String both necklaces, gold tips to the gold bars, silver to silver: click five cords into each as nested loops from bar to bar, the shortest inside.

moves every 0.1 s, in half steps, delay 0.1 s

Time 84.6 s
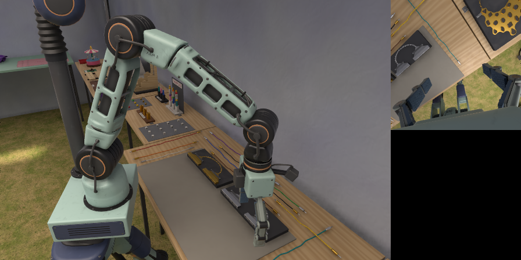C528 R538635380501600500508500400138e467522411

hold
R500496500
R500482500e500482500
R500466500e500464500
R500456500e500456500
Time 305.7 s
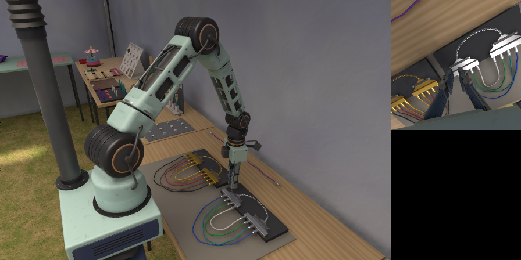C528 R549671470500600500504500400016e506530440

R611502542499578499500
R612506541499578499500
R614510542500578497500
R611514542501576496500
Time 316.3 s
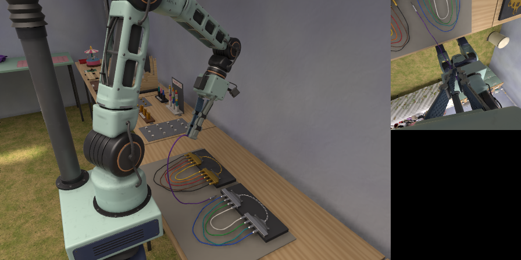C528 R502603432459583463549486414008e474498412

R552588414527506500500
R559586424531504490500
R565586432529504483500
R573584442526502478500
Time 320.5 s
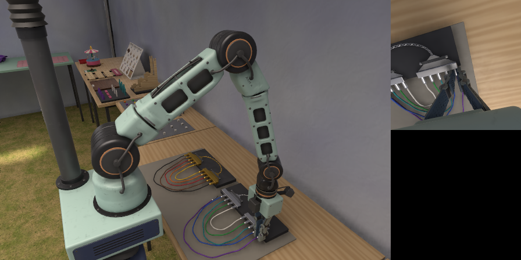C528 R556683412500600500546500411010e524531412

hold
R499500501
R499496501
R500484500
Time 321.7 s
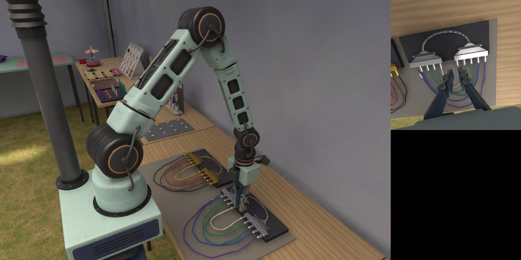C528 R539670440501600500557499418016e503520430

R435512603501486501500e454512561
R439518596500488500500e460518558
R446520586500490500500e464520554
R462514563501492501500
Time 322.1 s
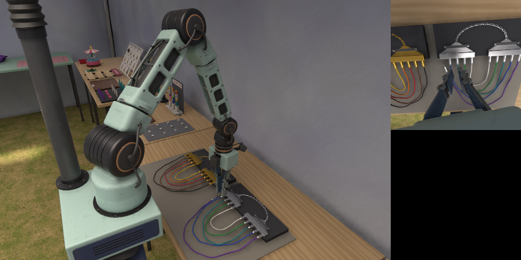C528 R524674463500600499565499424016e494523444

R475510542501494501500
R489504517
hold
hold
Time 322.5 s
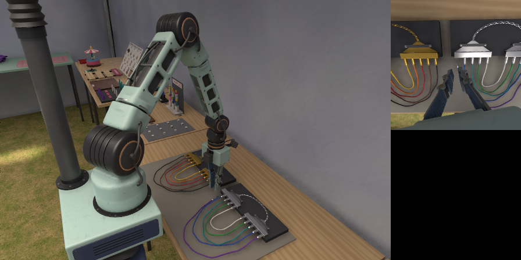C528 R522674467500600500567500425016e491525447

hold
R497508497
R494516495500498500500
R491528489
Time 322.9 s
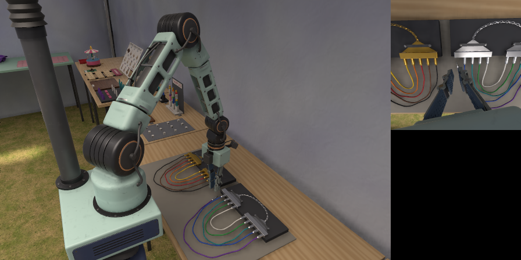C528 R521676466500600500567500426016e492525447

R491534489500498500500
R494534492
R497532494
R501524496
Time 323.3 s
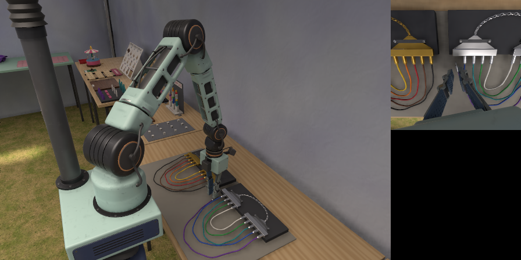C528 R520684464500600500568500426016e496530449

R504516496
R504514496
R501514499
R500510500
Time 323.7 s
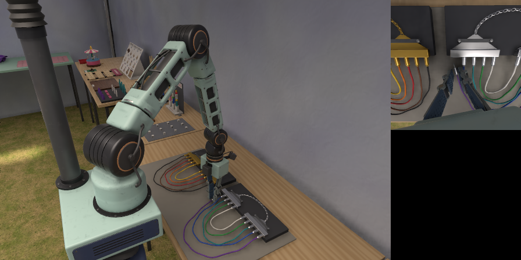C528 R521687464500600500568500426016e499533449

R501504499
hold
R501502499500500500484
hold
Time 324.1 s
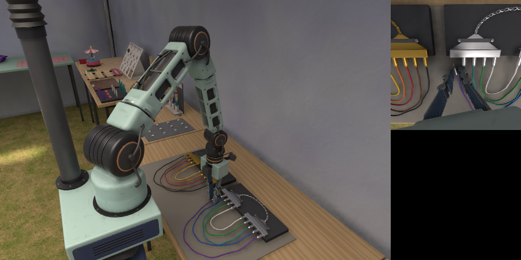C528 R521687463500600500568500426016e499533449

hold
hold
hold
hold
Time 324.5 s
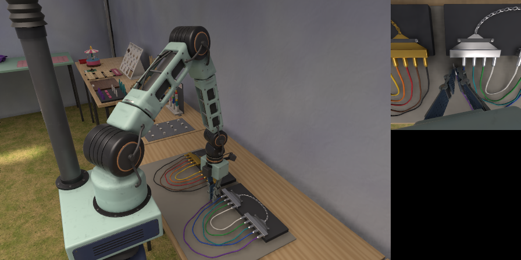C528 R521687463500600500568500426008e499533449

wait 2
R500490500
R497478503500504500500
R486468509500520500500
R475464515500534500500
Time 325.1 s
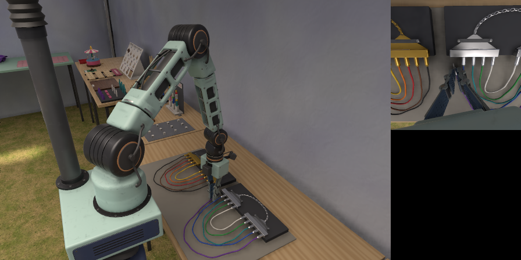C528 R520684464500600500565500424008e496530449

R475476515500534500500
R481490512500526500500
R492498506
R499498501500504500500
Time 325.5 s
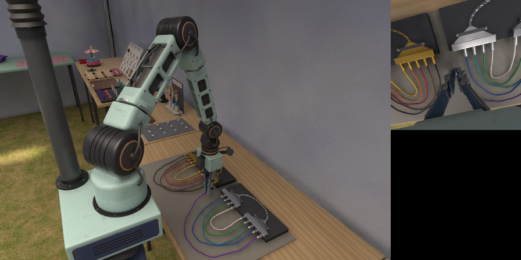C528 R516680467500600500547500412008e490527450

hold
hold
R508506497
R520510496
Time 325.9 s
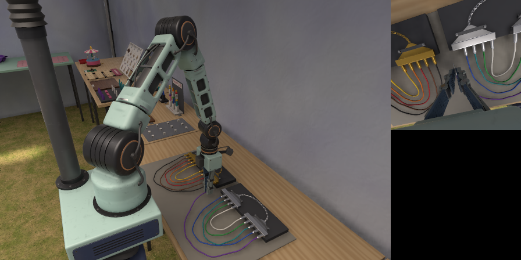C528 R516680466500600500546500411008e490528450

R529514494
R534514496
R527510500
R521502506
